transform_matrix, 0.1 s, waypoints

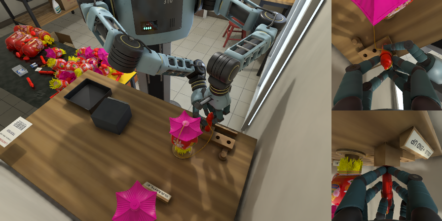R 489 95 874, 89 -5 -45, 5 100 -1, 1, tips 19 -8 130, 19 10 130, -19 15 130, -19 -14 130. L 489 113 923, -3 11 -99, -95 -30 -1, 21, tips 19 17 131, 19 -20 132, -19 -2 131, -19 9 132. Base. Camera 849 -162 1465, -61 15 -78, 26 97 -1
right matrix: -0.447 0.047 0.894 0.489 0.012 0.999 -0.046 0.095 -0.895 -0.010 -0.447 0.874; gripper: 0.001; thumb: 0.019 -0.008 0.130; index: 0.019 0.010 0.130; middle: -0.019 0.015 0.130; ring: -0.019 -0.014 0.130
left matrix: 0.300 -0.954 -0.027 0.489 -0.948 -0.301 0.106 0.113 -0.109 -0.006 -0.994 0.923; gripper: 0.021; thumb: 0.019 0.017 0.131; index: 0.019 -0.020 0.132; middle: -0.019 -0.002 0.131; ring: -0.019 0.009 0.132
base: 0.000 0.000 0.000

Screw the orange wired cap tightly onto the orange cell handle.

right matrix: -0.439 0.023 0.898 0.489 0.012 1.000 -0.020 0.096 -0.899 0.001 -0.439 0.874; gripper: 0.000; thumb: 0.019 0.025 0.106; index: 0.019 -0.034 0.090; middle: -0.019 -0.031 0.092; ring: -0.019 0.029 0.094
left matrix: -0.079 -0.997 0.015 0.497 -0.991 0.081 0.110 0.114 -0.111 -0.006 -0.994 0.922; gripper: 0.005; thumb: 0.019 0.004 0.126; index: 0.019 0.002 0.122; middle: -0.019 0.016 0.120; ring: -0.019 -0.015 0.120
